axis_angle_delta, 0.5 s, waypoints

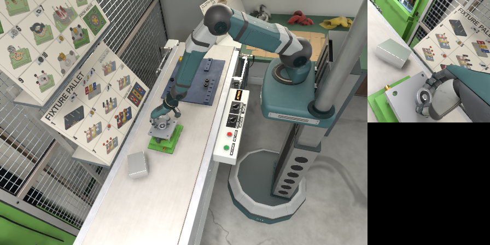R 600 225 111, -2 6 -100, 96 27 0, 35, tips 16 20 124, 25 69 125, 6 70 125. Base. Camera 159 843 1077, 28 -54 -79, -94 -31 -12

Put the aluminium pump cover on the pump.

position: 0.0 0.0 -0.3; rotation: 0.65 -0.64 0.40 0.2; gripper: 2.0; thumb: 0.5 3.5 -1.1; index: -0.4 -2.0 -0.7; middle: -0.1 -1.5 -0.6
base: 0.0 0.0 0.0
